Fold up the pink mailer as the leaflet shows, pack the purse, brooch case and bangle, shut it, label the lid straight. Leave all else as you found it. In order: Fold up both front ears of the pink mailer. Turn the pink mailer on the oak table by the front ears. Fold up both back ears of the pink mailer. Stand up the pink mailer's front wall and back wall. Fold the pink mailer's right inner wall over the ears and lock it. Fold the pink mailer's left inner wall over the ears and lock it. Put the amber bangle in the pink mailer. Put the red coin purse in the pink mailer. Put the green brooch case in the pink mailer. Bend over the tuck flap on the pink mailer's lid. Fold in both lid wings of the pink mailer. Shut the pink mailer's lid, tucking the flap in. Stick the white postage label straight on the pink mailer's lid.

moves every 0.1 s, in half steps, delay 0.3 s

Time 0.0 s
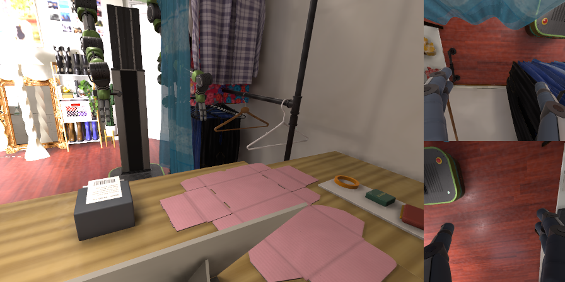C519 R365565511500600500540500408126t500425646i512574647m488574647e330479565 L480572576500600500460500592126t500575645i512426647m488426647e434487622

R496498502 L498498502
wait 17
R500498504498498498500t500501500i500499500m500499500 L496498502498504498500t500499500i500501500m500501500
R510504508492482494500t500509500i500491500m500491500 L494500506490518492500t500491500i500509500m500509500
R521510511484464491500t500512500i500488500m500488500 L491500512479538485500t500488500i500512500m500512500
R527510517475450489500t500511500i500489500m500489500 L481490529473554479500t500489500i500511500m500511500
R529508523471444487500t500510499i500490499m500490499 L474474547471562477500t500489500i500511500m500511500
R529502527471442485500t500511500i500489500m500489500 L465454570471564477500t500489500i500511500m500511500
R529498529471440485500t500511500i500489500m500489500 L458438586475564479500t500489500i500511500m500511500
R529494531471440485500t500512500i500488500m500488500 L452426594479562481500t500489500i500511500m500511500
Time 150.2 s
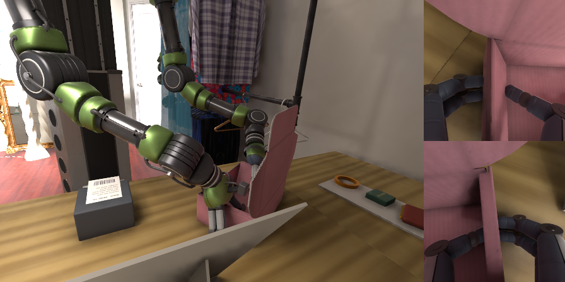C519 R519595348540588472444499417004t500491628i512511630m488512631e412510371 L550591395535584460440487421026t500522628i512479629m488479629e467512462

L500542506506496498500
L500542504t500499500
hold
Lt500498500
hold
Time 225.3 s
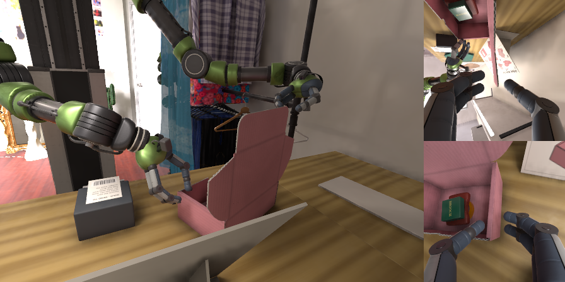C519 R485574359558579482446521419030t500476645i512523646m488523647e364516388 L553524387446543428573483434030t500524646i512477647m488477647e485498456

hold
R498498500 L496496498
hold
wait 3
R510516496m500499500 L487504489t500498500i500501500m500501500
R524534491t500504499i500497499m500497499 L479512477t500495499i500504499m500504499
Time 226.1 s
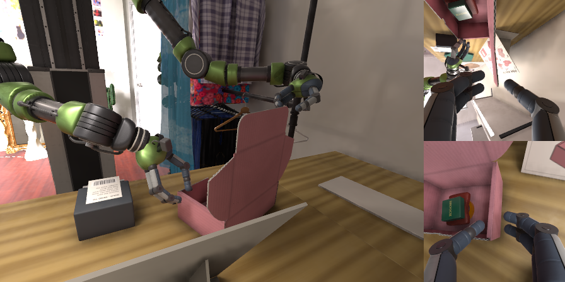C519 R485574359558579482446521419030t500476645i512523646m488523647e365516387 L553524387446543428573483434030t500524646i512477647m488477647e485498455

R533548486t500503500i500497500m500497500 L470518467t500496500i500504500m500504500
R537548486t500502500i500498500m500498500 L468520461498500498500t500497499i500503499m500503499
R526536491t500505499i500496499m500496499 L468520461t500493497i500506498m500506498
R514520495t500504500i500496500m500496500 L468520463t500499500i500501500m500501500
L475512475t500496499i500503499m500503499
Rt500503501i500497501m500497501 L483506487t500493498i500505499m500505499
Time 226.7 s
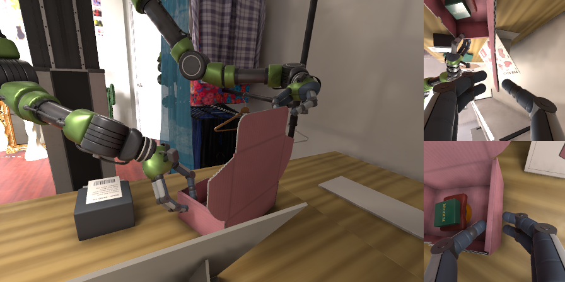C519 R490580357558579482446521418025t500479645i512521646m488520646e371514385 L550527383446543428573483434023t500520645i512480646m488480646e483500454

Rt500503501i500496501m500496501 Lt500501500i500500501m500500501
Rt500504500i500496500m500495500 Lt500499500i500502500m500502500
Rt500505500i500495500m500495500 Lt500496499i500504499m500504499
Rt500505500i500494500m500494500 Lt500491497i500508497m500508497
Rt500502500m500500499 Lt500502502i500500501m500500501
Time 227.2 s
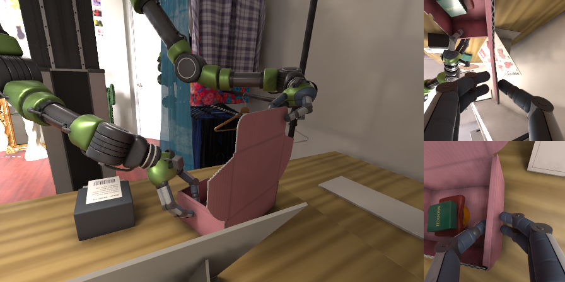C519 R492583357558579482446521418015t500484645i512516647m488516647e374512384 L546529378446543428573482434011t500513643i512485645m488485645e480502453

Rt500503499i500498499m500497499 Lt500502503i500500502m500500502
Rt500508496i500495497m500493497 Lt500507503i500495502m500500502
Rt500513494i500491495m500490496 Lm500503501
Rm500490496 Lm500504500
Ri500491496m500490496 Lm500504500
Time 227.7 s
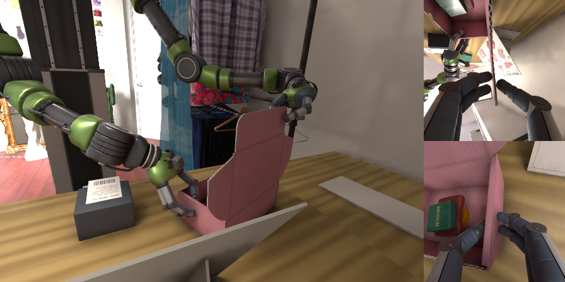C519 R492583357558579482446521419009t500487646i512512648m488512647e374512384 L546530378446543428573482434008t500513644i512487646m488487646e480502452

Rt500512495 Lm500505500
Lm500505500
Lt500497499i500502499m500501499
Lt500492498i500506499m500504498
Lt500496500i500504500m500502500
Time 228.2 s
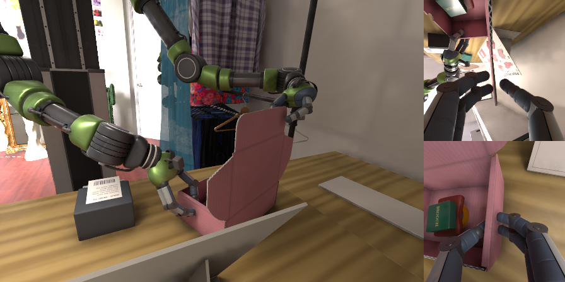C519 R492583357558579482446521419006t500488645i512511646m488511646e375512384 L546530378446543428573482434012t500517645i512484646m488492647e480502452

Lt500497501i500503501
Lt500503501i500503501m500498501
Li500504500
Li500505500
Li500505500
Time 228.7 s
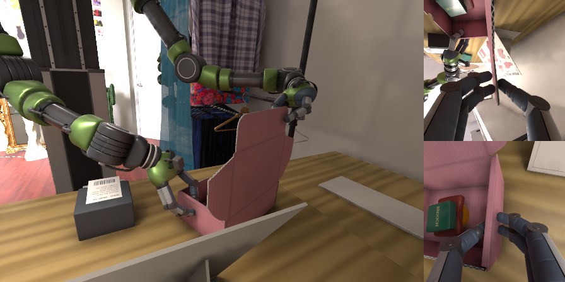C519 R492583357558579482446521419006t500488645i512511646m488511646e375512384 L546530378446543428573482434004t500512645i512488646m488495647e480502452

Li500505500
Lt500495498i500503498m500504498
Lt500490496i500505497m500508497
Lt500487495i500508496m500510496
Li500509496
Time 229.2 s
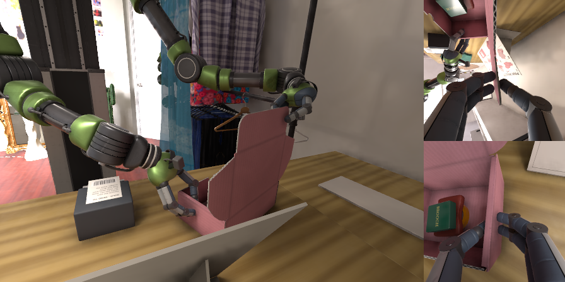C519 R492583357558579482446521419006t500488645i512511646m488511646e375512384 L546530378446543428573482434004t500515645i512494647m488493647e480502452

Li500510495
R496500500 Lm500507497
R496502500
Li500509496
R496502500
hold
R496502500500498500500
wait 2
L488498509489500488500
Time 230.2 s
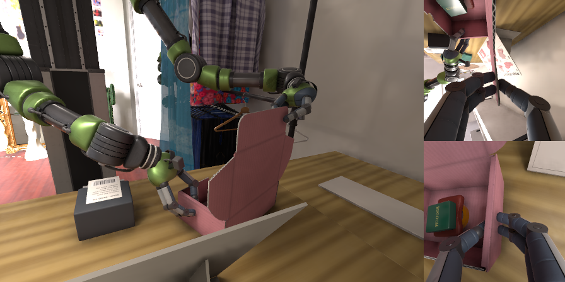C519 R492583357558579482446521419006t500488645i512511646m488511646e375512383 L546530378446543428573482434000t500511644i512494646m488498645e480502452

L481498517479500477500
L473502523470500467500
L473502523466500463500
L475506521464500462500
L481508515464500462500
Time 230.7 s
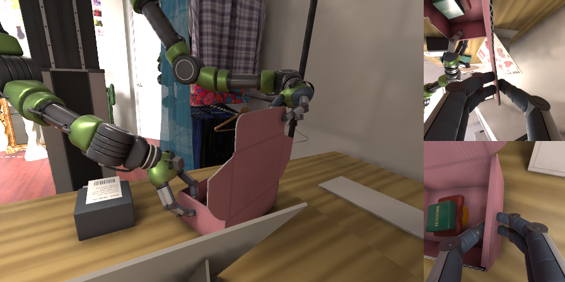C519 R492583357558579482447521418006t500488645i512511646m488511646e375512383 L545530379449542425572473436000t500512644i512494646m488498645e478504453

L492510506466504461500
L502512496470508459500
L506514492472512459500
L504516494476514457500
L498518498480516455500i500509496m500502499
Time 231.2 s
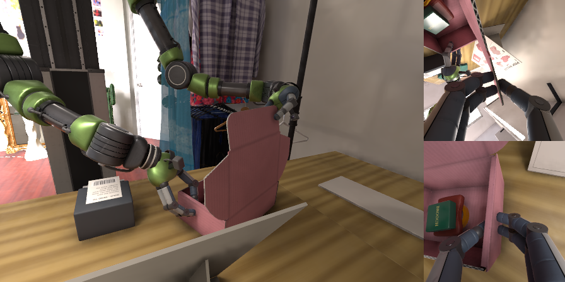C519 R492583357558579482447521418006t500488645i512511646m488511646e375512383 L542531382458536417560442445000t500512645i512492646m488500645e470508457

L492520502484516453500m500499500
L490522504490516452500i500511495
L488524505492516450500
L488524505494514450500i500510496m500503499
L490524502494512450500
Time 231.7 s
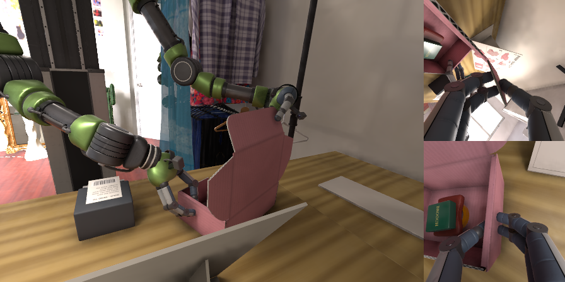C519 R492583357558579482447521418006t500488645i512511646m488511646e375512383 L542532382461536415534420450000t500514645i512492646m488502643e476505456

L490522502492508450500
L488524503490504450500
L488526503488500451500
L486526503486496451500i500507497m500505498
L486528503484494453500
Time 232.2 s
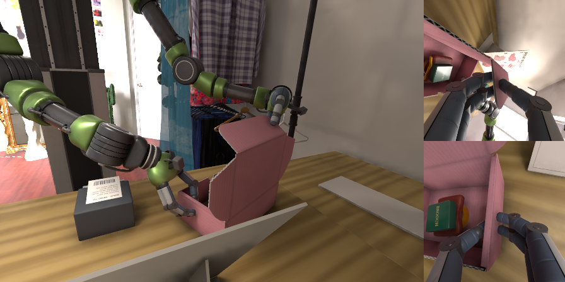C519 R492583357558579482447521418006t500488645i512511646m488511646e375512383 L541536383468543416503411454000t500514645i512494646m488501644e477504456

L488528503482492453500m500506496
L488530503478490455500
L490532500476490455500t500489496m500508495
L490534500474490457500
L490534500474490461500
